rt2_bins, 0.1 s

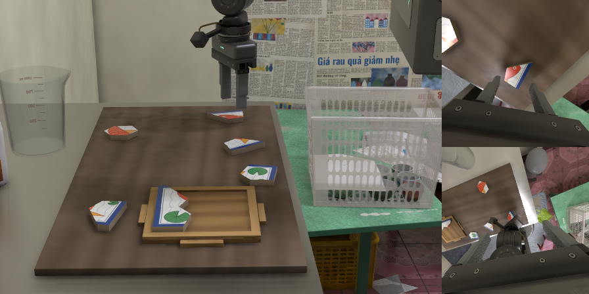R 524 -62 1253, 0 0 -100, 0 -100 0, 110. L 451 -26 969, 0 0 -100, 51 -86 0, 62. Base. Camera 336 1394 1426, 9 -92 -37, -100 -10 -1

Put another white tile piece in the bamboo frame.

0 128 128 128 128 128 128 0 128 128 125 128 128 128 112 128 128 128
